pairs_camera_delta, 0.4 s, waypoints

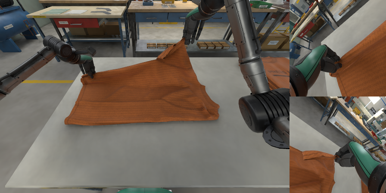R 178 -237 477, -1 62 79, 1 -78 62, 0, tips 14 45 124, 22 55 127, 4 45 124, -13 47 122, -27 49 109. L -280 -116 596, 1 68 74, 0 74 -68, 0, tips 15 -37 124, 21 -52 126, 4 -50 126, -13 -47 122, -27 -49 110. Base. Head 0 36. Camera 420, 0 -67 -74

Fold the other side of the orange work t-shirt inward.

R: position x=+1 y=+11 z=-5 rotation rx=+0.5 ry=+0.0 rz=+0.0 grip=+1 thumb thumb_x=+7 thumb_y=+42 thumb_z=-28 index index_x=-4 index_y=-31 index_z=-15 middle middle_x=+2 middle_y=-11 middle_z=-7 ring ring_x=+0 ring_y=+0 ring_z=+0 | L: position x=+0 y=+2 z=-2 thumb thumb_x=+7 thumb_y=-45 thumb_z=-27 index index_x=-2 index_y=+25 index_z=-13 middle middle_x=+1 middle_y=+16 middle_z=-9 ring ring_x=+0 ring_y=+0 ring_z=+0 | base forward=+0 left=+0 turn_left=+0.0 | head pan=-0.1 tilt=+0.0
